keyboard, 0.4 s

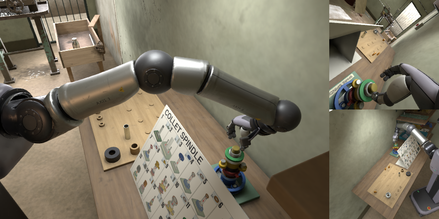R 209 508 483, -1 100 2, -35 -2 94, 39, tips 12 13 104, 20 64 105, 5 65 105, -8 34 53. Base. Camera 730, -1 62 78, 100 1 0

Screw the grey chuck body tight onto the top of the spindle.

> d1 r1
